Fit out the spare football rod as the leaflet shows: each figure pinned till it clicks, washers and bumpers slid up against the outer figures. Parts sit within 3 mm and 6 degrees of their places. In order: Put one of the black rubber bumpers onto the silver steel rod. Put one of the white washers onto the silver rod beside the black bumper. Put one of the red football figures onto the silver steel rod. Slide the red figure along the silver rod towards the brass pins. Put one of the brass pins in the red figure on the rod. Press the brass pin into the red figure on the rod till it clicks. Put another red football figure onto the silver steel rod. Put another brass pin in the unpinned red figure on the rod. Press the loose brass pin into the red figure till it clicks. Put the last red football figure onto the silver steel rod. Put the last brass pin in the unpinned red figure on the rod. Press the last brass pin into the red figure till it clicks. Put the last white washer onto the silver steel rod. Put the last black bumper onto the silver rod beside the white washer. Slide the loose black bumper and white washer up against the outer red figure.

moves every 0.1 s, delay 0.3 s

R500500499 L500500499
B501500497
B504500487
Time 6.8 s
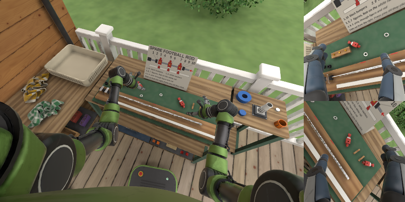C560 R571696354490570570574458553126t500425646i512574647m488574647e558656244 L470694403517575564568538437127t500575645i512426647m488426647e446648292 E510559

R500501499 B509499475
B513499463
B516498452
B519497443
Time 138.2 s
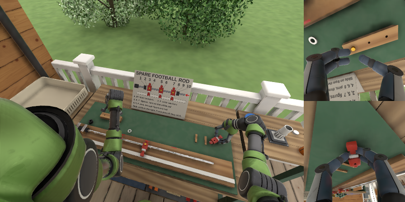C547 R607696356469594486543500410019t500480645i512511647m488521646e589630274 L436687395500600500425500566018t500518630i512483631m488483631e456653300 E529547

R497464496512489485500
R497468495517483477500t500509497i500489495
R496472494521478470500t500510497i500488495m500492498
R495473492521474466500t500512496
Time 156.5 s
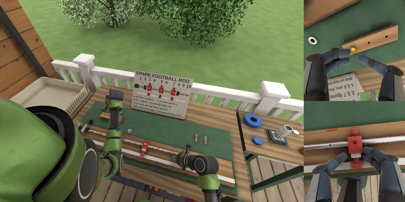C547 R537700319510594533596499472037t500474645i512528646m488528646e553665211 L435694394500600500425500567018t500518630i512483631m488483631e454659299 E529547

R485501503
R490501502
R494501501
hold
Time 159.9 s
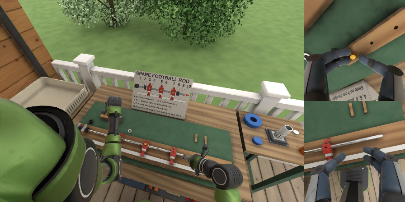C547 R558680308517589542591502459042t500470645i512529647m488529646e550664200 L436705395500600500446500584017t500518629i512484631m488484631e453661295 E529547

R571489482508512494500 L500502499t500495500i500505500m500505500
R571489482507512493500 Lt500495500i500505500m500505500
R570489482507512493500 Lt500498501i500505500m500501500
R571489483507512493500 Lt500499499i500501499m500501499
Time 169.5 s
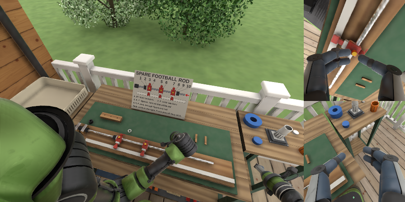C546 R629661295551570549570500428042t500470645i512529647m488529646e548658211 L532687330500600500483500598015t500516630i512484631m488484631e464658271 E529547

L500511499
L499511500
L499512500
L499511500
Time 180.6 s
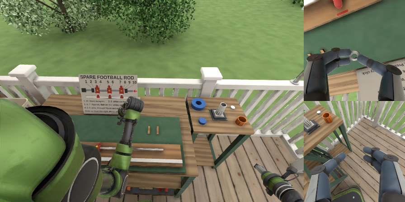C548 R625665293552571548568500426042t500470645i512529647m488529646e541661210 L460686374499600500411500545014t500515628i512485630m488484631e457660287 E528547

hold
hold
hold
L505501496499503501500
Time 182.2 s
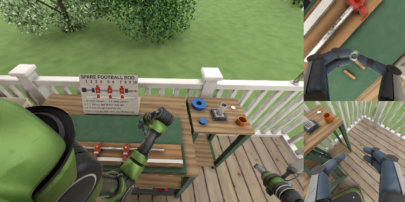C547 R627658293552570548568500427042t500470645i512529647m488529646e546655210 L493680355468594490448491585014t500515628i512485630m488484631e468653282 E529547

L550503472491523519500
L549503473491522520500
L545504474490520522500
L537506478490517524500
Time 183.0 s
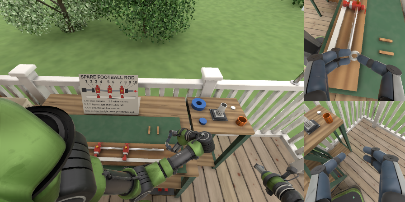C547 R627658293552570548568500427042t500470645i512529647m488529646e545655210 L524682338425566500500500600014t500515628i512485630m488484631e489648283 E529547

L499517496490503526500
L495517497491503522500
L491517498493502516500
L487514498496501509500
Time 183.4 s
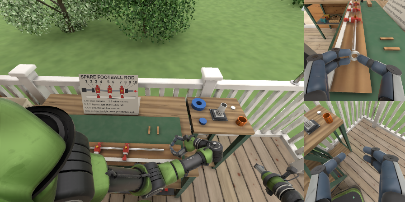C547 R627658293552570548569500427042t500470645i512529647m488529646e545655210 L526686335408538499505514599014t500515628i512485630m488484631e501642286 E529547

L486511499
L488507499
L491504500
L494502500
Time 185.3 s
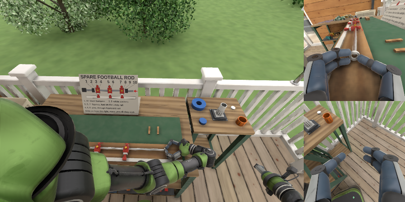C547 R627658293552570549569500427042t500470645i512529647m488529646e545655210 L518692335402521499504522598014t500515628i512485630m488484631e499642287 E529547

L492501499
L492501500
L492501500
L492501500
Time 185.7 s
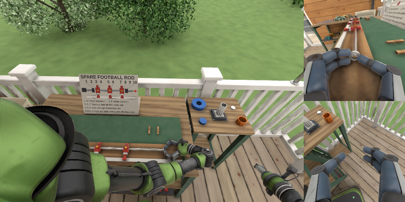C547 R627658293552570549569500427042t500470645i512529647m488529646e545655210 L516692335402521499504522598014t500515628i512485630m488484631e497644286 E529547

L492501500
L492501500
L492500499
L492500499t500497499i500502500m500504498
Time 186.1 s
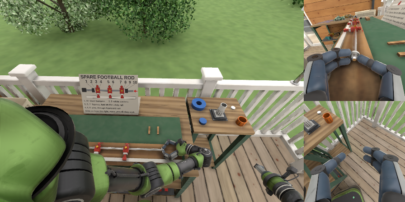C547 R627658293552570549569500427042t500470645i512529647m488529646e545655210 L514692335402521499504522598014t500515628i512485630m488484631e494645285 E529547

L492501500
L492501500
hold
L495501500
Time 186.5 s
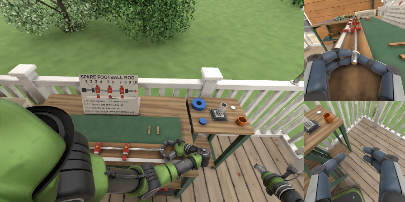C547 R627658293552570549569500427042t500470645i512529647m488529646e545655210 L511692335402521499504522598014t500515628i512485631m488484631e492646284 E529547

hold
hold
hold
Lm500503498
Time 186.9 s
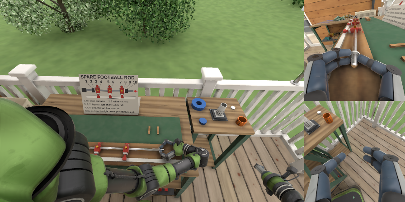C547 R627658293552570549569500427042t500470645i512529647m488529646e545655210 L510692335402521499504522598014t500515628i512485631m488484631e490647284 E529547

Lt500499500i500501500m500501500
Lt500501500i500499500m500499500
Lt500503500i500498500m500498500
Lt500504500i500496500m500496500
L500500499t500508500i500492500m500492500
Lt500507501
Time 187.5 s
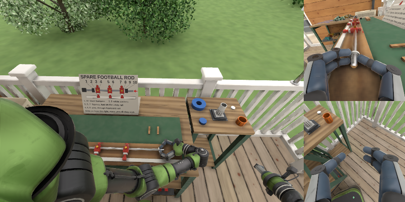C547 R627658293552570549569500427042t500470645i512529647m488529646e545655210 L510692335402521499504522598014t500515629i512484631m488484631e490647284 E529547

hold
Lt500503501
hold
Lt500501500
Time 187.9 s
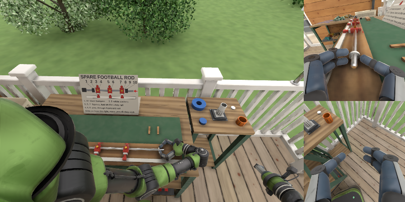C547 R627658293552570549569500427042t500470645i512529647m488529646e545655210 L510692335402521499504522598029t500523629i512477631m488477631e490647284 E529547

L501501500
L503500500
L506499499
L510497499
L512493500501500497500
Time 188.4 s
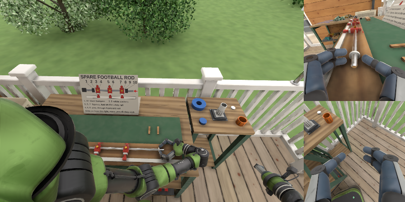C547 R627658293552570549569500427042t500470645i512529647m488529646e545655210 L510692335402521499504522598032t500525629i512476631m488476631e491647284 E529547

L512489502503500494500
L507484504505499488500
L502481505507498482500
L497479506508497478500
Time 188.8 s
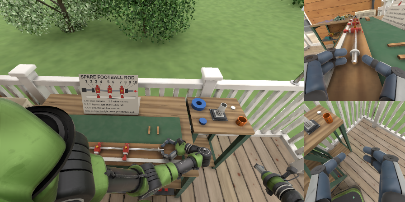C547 R627658293552570549569500427042t500470645i512529647m488529646e545655210 L514690335403523499504521598032t500525629i512476631m488476631e493646285 E529547

L494478507509497476500
L493478508509498476500
L494479507509498477500
L495483506507498482500
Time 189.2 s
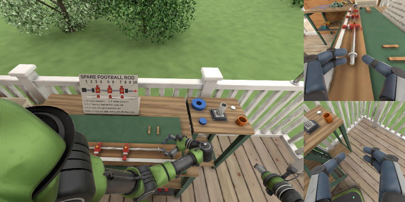C547 R627658293552570549569500427042t500470645i512529647m488529646e545655210 L514683337411545500505511599032t500525629i512476631m488476631e486649282 E529547

L496488504505498487500
L497493502503499493500
hold
L499499500501500499500
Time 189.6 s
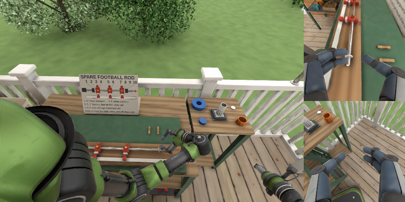C547 R627658293552570549569500427042t500470645i512529647m488529646e546655210 L513678340424564502505502600032t500525629i512476631m488476631e479651280 E529547

hold
hold
hold
Lt500502502i500498502m500498502
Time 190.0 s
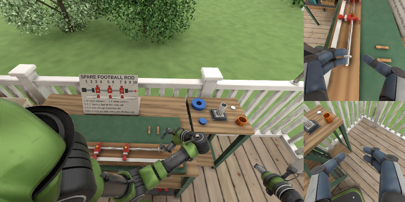C547 R627658293552570549569500427042t500470645i512529647m488529646e545655210 L513677340425567503504500600032t500525629i512476631m488476631e478651280 E529547

Lt500513511i500488510m500488510
Lt500531517i500469516m500470516
Lt500542514i500462514m500462514
Lt500535505i500467506m500467506
Lt500520500
Lt500509498i500488498m500489498
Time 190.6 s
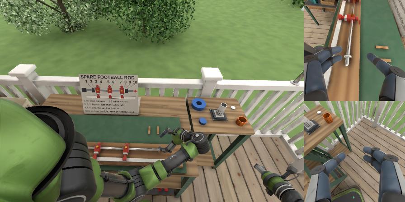C547 R627658293552570549569500427042t500470645i512529647m488529646e545655210 L513677340425566503504500600088t500553646i512449647m488449647e479651280 E529547

Li500493499
Lm500496499
L495501500500499499500t500492500i500510500m500509500
L487501501500498498500t500487500i500512500m500512500
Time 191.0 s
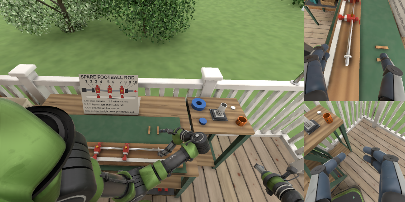C547 R627658293552570549569500427042t500470645i512529647m488529646e545655210 L513677340425566503504500600127t500574645i512427647m488428647e479651280 E529547

L472501503501495495500t500488500i500511500m500512500
L455501504502492492500t500489500i500510500m500511500
L440501506502489490500t500489500i500511500m500511500
L431501507502487490500t500488500i500511500m500512500
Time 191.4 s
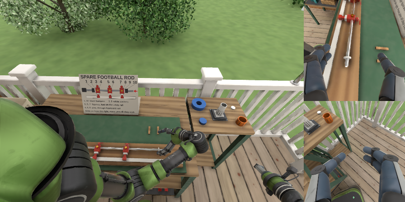C547 R627658293552570549569500427042t500470645i512529647m488529646e545655210 L509677341427568502502500600108t500563646i512438647m488439647e476652279 E529547

L427501507502486490500t500489500i500511500m500511500
L426501507502485491500t500489500i500511500m500511500
L425501507503484491500t500489500i500511500m500512500
L425501507503484492500t500489500i500511500m500512500
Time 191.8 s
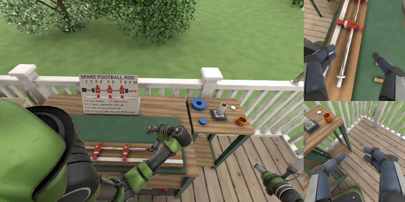C547 R627658293552570549569500427042t500470645i512529647m488529646e546655210 L489677343436576494488498599083t500550646i512450647m488452647e463654274 E529547

L424500507503484492500t500488500i500512500m500512500
L425501507504484492500t500490500i500511500m500505500
L425501508504483492500t500495500i500505500m500505500
L425501507505483492500m500502500
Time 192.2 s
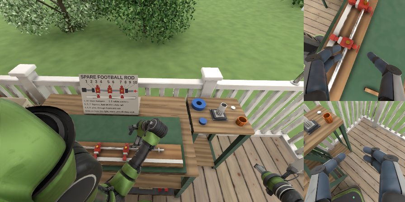C547 R627658293552570549569500427042t500470645i512529647m488529646e546655210 L464677346447583484469498595056t500537646i512463647m488465647e456655267 E529547

L424500508506483492500t500495499i500504499m500506499
L424501507506483492500t500498500i500503500m500502500
L424501507507483493500t500496499i500503499m500503499
L424501507507483493500t500501500i500501500m500499500
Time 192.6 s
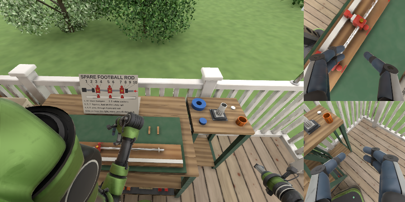C547 R628658293552570549569500427042t500470645i512529647m488529646e546655210 L440678348460589479451498587045t500531646i512469647m488470647e455655264 E529547

L424501508508483494500
L424501508508482494500i500499500
L424501507509482494500
L423501507509482494500
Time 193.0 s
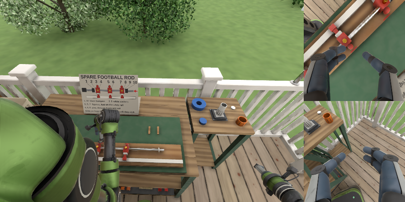C547 R628658293552570549569500427042t500470645i512529647m488529646e546655210 L415678351472594479434498575041t500529645i512472646m488471646e456655269 E529547

L423501507510482495500
L423501507510482495500
L424501506510481496500
L424501506511481496500
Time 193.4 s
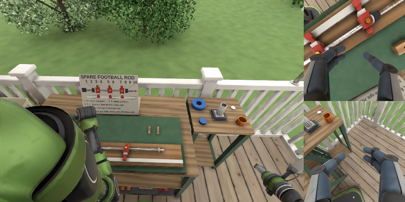C547 R628658293552570549569500427042t500470645i512529647m488529646e546655210 L390678354484597484420497560042t500530645i512471646m488471646e450654280 E529547

L425501506512481497500
L425500507512481497500
L425500507512480498500
L425501507513480499500
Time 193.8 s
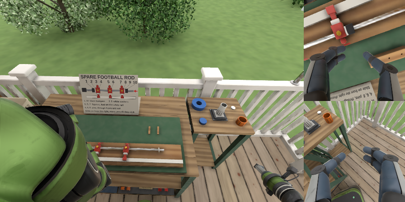C547 R628657293552570549569500427042t500470645i512529647m488529646e546655210 L366678356492599493409495540042t500530645i512471646m488471646e439651290 E529547

L425501506513480500500
L425502506513480500500
L427504506512482499500
L430508506511484497500
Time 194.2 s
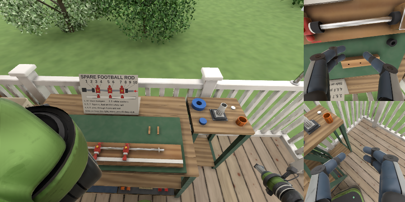C547 R628657293552570549569500427042t500470645i512529647m488529646e546655210 L341679359495600506402494518042t500530645i512471646m488471646e424644297 E529547

L440510505509488496500
L454509504506491496500
L471507503504495497500
L485504502
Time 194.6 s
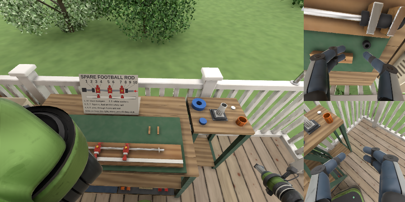C547 R628657293552570549569500427042t500470645i512529647m488529646e546655210 L318681361496598517400497498042t500530645i512471646m488471646e408634302 E529547

hold
hold
L500500500500500500500
hold
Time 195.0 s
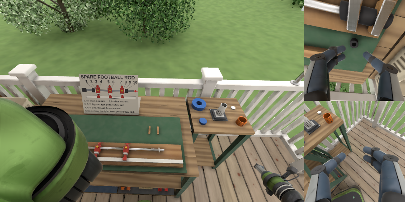C547 R628657293552570549569500427042t500470645i512529647m488529646e546655210 L311683362498598520400500494042t500530645i512471646m488471646e401628304 E529547

hold
L500504499
L501508499
L501514499
L501519499
L501523498
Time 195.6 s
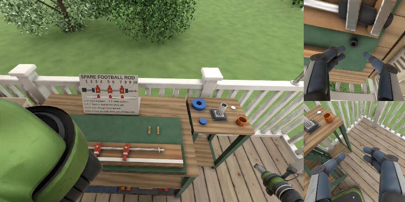C547 R628657293552570548569500427042t500470645i512529647m488529646e546655210 L311683362499598520400500494042t500530645i512471646m488471646e401627304 E529547

L501523499
L501521499
L501517499
L501512499
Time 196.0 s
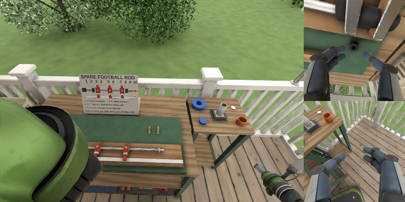C547 R628657293552570548569500427042t500470645i512529647m488529646e546655210 L311689362499598520400500494042t500530645i512471646m488471646e401627305 E529547

L501508499
hold
hold
hold
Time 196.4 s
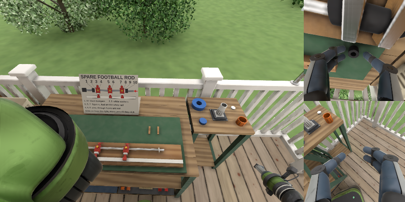C547 R628657293552570548569500427042t500470645i512529647m488529646e546655210 L311695362499598520400500494042t500530645i512471646m488471646e401627305 E529547

Lt500496500i500504500m500504500
Lt500495500i500505500
Lm500505500
Lt500495500i500505500m500504500
Lt500495500i500505500m500504500
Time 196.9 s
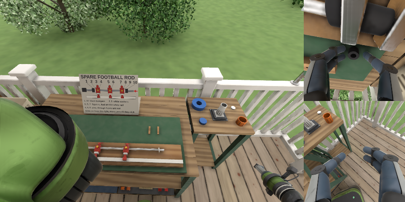C547 R628657293552570548569500427042t500470645i512529647m488529646e546655210 L311695362498598520400500494039t500528645i512472646m488472646e401627305 E529547

Lm500504500
Lt500495500i500505500m500504500
Lt500496500i500504500m500504500
Lt500495500i500505500m500504500
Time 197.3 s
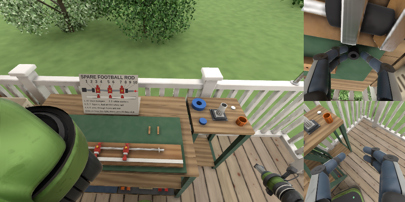C547 R628657293552570548569500427042t500470645i512529647m488529646e546655210 L311695362498598520400500494028t500522645i512478646m488477646e401627305 E529547

Lt500501500i500505500m500499500
Lt500499500i500501500m500501500
Lt500494498i500503499m500505499
Lt500488496i500506498m500508498
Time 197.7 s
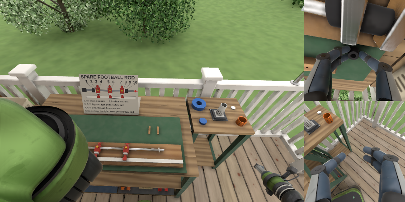C547 R628657293552570548569500427042t500470645i512529647m488529646e546655210 L311695362498598520400500494021t500519646i512482647m488479647e401627305 E529547

Lt500489496
Li500507498m500508498
Lm500509497
Li500507497
